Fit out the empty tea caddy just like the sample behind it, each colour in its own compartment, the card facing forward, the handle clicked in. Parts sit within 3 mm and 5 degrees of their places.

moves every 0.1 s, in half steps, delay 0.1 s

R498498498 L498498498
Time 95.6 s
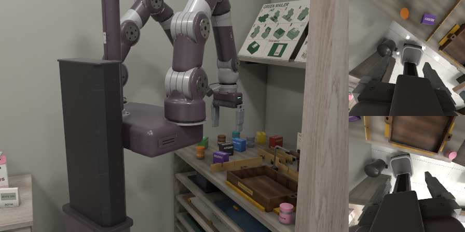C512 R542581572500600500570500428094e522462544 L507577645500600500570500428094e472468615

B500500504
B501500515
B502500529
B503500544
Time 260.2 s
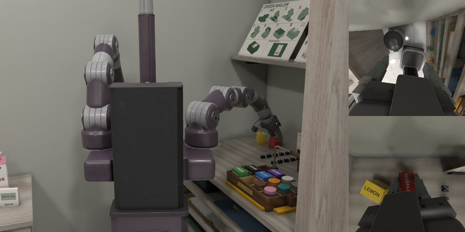C512 R630633718548582531554500416039e564565645 L432616671500600499600500501094e428509623

R498476498
R498454496
R497424494
R495408488498498500500
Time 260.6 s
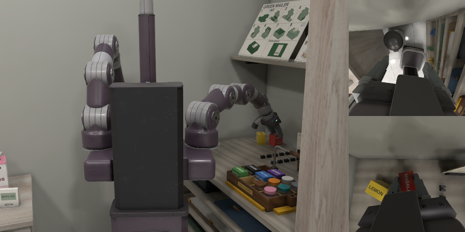C512 R630625717548582531554500416039e564558644 L432616671500600499600500501094e428509623

R483412465496492502500
R468434435494484505500
R455456404492476505500
R446472384493470507500
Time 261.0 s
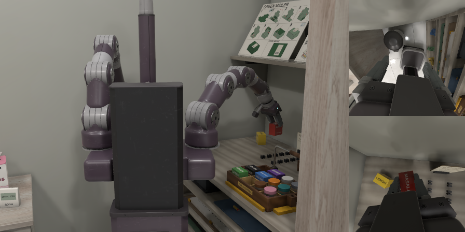C512 R626611709545583533560499420039e562542639 L432616671500600499600500501094e428509623

R441480377491466509500
R441482377491466507500
R441484377493466507500
R441484377495466506500
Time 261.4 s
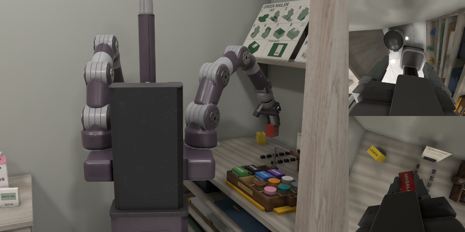C512 R615607685534586538578498437039e557521622 L432616671500600499600500501094e428509623

R441482377495466506500
R441482377495466506500
R441484379497464506500
R441490379498464504500
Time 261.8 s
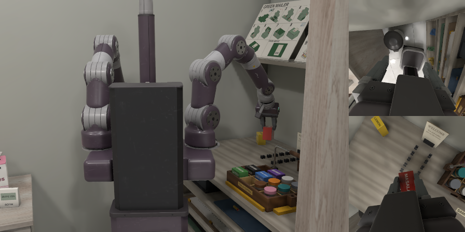C512 R603604660521588542590499457039e549510604 L432615671500600499600500501094e428509623

R441502379500466504500e468476437 Le500502500
R441512379500466504500e484474449 Le500504498
R443518378502464504500
R443522378502464504500
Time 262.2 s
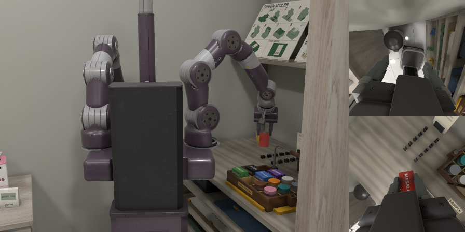C512 R592604635508588547598501481039e542505590 L431616671500600499600500501094e428510623

R441520379504466504500
R441520381504466502500
R441520381506466501500
R444520382506466501500
